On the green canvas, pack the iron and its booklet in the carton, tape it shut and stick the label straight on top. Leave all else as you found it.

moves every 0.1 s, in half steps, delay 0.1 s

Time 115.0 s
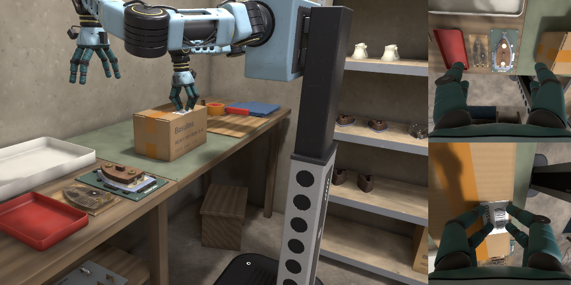C519 R477572555511599494587487453032t517470633i519518631m481518631r481481631e526517612 L419535482500600500547500589112t519565631i519434631m481435631r481566631e468502428

R551514486t502518498
R543514488t503526497
R534512491t503534495
R528504497t503539493
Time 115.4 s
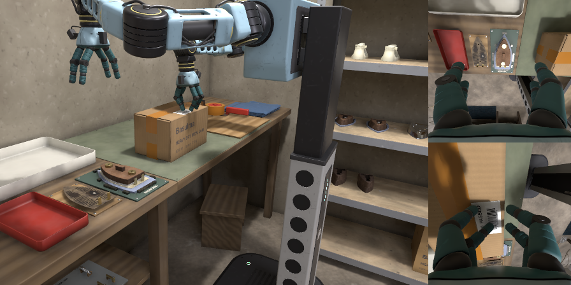C519 R481572553509599495588490454045t517457633i519518631m481518631r481481631e528517614 L419535482500600500547500589112t519565631i519434631m481435631r481566631e468501427

R524494499t502542491
R520496501t502538490
Rt502529490
hold
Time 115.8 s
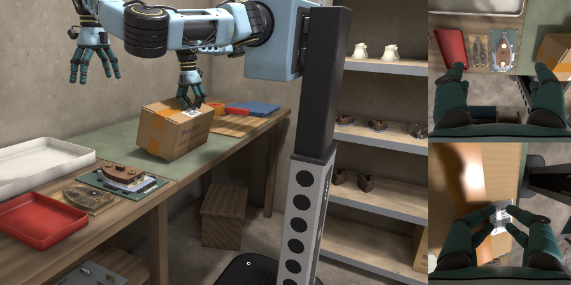C519 R483571552511599494588488454016t518486630i519518631m481518631r481482631e528517614 L419535482500600500547500588112t519565631i519434631m481435631r481566631e468502427

Rt500490504
Rt499480508
Rt499481507
hold
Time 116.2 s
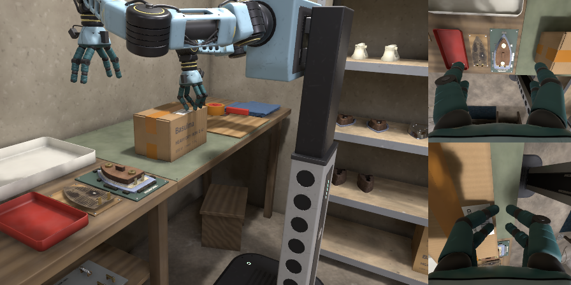C519 R485571552513599493587485452013t519488630i519518631m481518631r481482631e528518614 L419535483500600500547500588112t519565631i519434631m481435631r481566631e468502428

R504494500t499492501i500505500m500505500r500496500
R504468502t500482500i500516500m500516500r500484500
R504442506t500479500i500520500m500520500r500480500
R505432524502500502500
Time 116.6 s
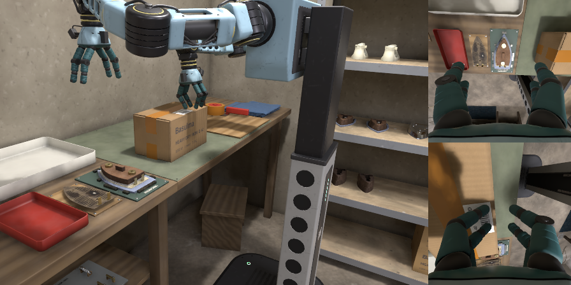C519 R485568552513599493587485452039t519472631i519527631m481527631r481473632e528517614 L419535483500600500547500588112t519565631i519434631m481435631r481566631e468502428

R506436546502500504500
R509448566504500506500t500498500
R511458578504500506500
R513464583504500506500
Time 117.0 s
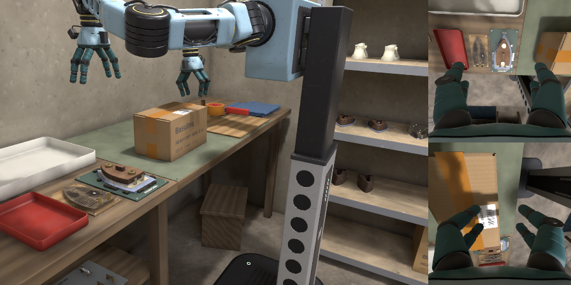C519 R485558560510599494587488452061t519461631i519538631m481538631r481462631e530512619 L419535482500600500547500588112t519565631i519434631m481435631r481566631e468502428

R513466585506500506500
R513466583506500506500
R511466584506500506500
R511466584506500506500
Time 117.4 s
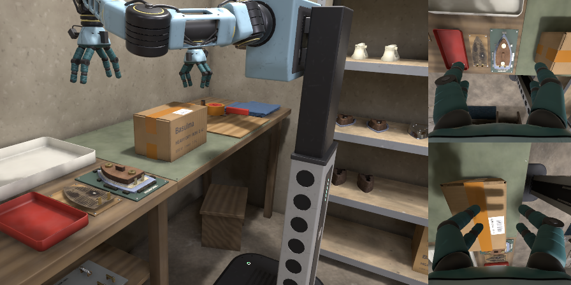C519 R486552574506600496587493452061t519461631i519539631m481539631r481461631e538509627 L419535482500600500547500588112t519565631i519434631m481435631r481566631e468502428

R513466585506500506500e551476536
R513468585506500508500e553474534
R511470580
R510478556504500504500
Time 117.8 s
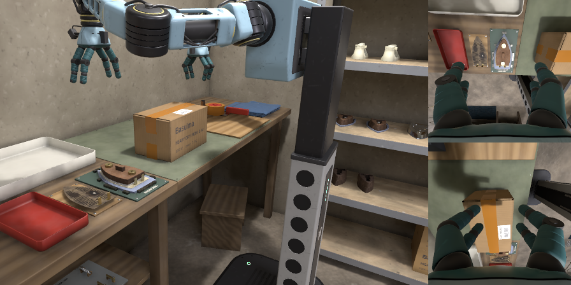C519 R487547588502600499588498452061t519461631i519539631m481539631r481461631e546505633 L419535482500600500547500588112t519565631i519434631m481435631r481566631e468502428

R507488530502500502500
hold
hold
hold
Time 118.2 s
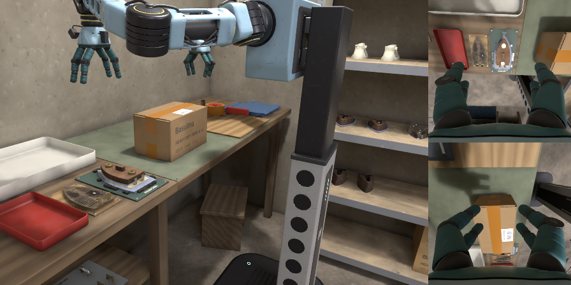C519 R488545594500600500588500452061t519461631i519539631m481539631r481461631e551504635 L419535483500600500547500588112t519565631i519434631m481435631r481566631e468502428

hold
hold
hold
hold
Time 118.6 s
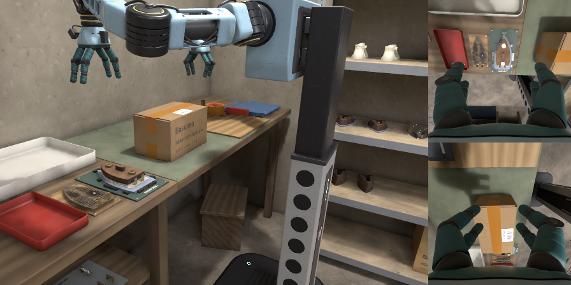C519 R488545594500600500588500452061t519461631i519539631m481539631r481461631e551503635 L419535483500600500547500588112t519565631i519434631m481435631r481566631e468502428

hold
hold
hold
hold
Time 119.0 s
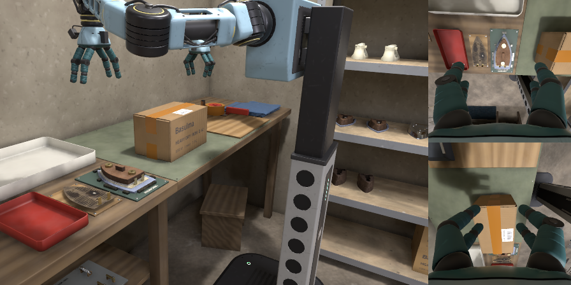C519 R488545594500600500588500452061t519461631i519539631m481539631r481461631e551503635 L419535482500600500547500588112t519565631i519434631m481435631r481566631e468502428

done
